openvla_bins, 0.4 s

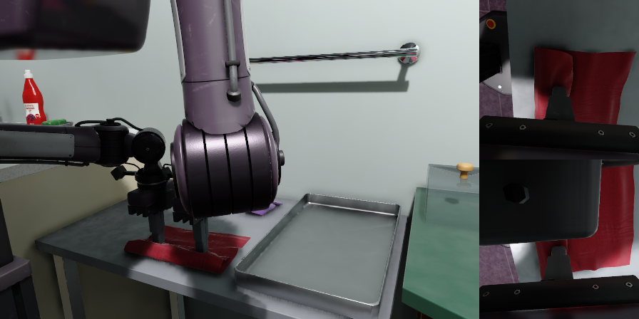R -78 179 735, 4 97 25, 44 -24 86, 0. L -179 173 785, 4 97 24, 45 -23 86, 0. Base. Camera 1104, -4 -97 -25

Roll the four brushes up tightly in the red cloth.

130 129 132 128 128 128 1 130 129 133 128 128 128 1 128 128 128
